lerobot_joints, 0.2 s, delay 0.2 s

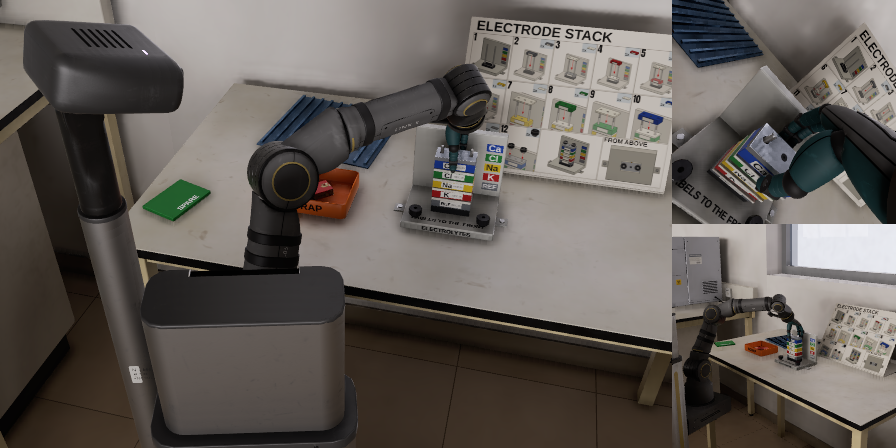R joints -1 21 -73 77 49 73 -54, 392 -329 129, 0 0 -100, 96 -29 0, 45, tips 12 10 104, 18 68 105, 4 68 105. Torso joints 290. Base. Camera -731 -79 843, 79 -2 -61, -4 -100 -1
{"j1.pos": -1.3, "j2.pos": 20.8, "j3.pos": -72.8, "j4.pos": 77.1, "j5.pos": 49.3, "j6.pos": 73.0, "j7.pos": -54.0, "grip.pos": 56, "thumb_x.pos": 12.4, "thumb_y.pos": 10.4, "thumb_z.pos": 104.5, "index_x.pos": 18.0, "index_y.pos": 67.7, "index_z.pos": 105.4, "middle_x.pos": 3.5, "middle_y.pos": 68.0, "middle_z.pos": 105.1, "t1.pos": 290.3, "forward.pos": 0.0, "left.pos": 0.0, "turn_left.pos": 0.0}

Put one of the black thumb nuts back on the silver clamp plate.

{"j1.pos": -2.9, "j2.pos": 18.2, "j3.pos": -74.2, "j4.pos": 69.1, "j5.pos": 45.4, "j6.pos": 79.7, "j7.pos": -47.4, "grip.pos": 41, "thumb_x.pos": 13.4, "thumb_y.pos": 21.0, "thumb_z.pos": 103.5, "index_x.pos": 18.0, "index_y.pos": 61.4, "index_z.pos": 105.4, "middle_x.pos": 3.5, "middle_y.pos": 64.6, "middle_z.pos": 105.1, "t1.pos": 290.3, "forward.pos": 0.0, "left.pos": 0.1, "turn_left.pos": 0.0}
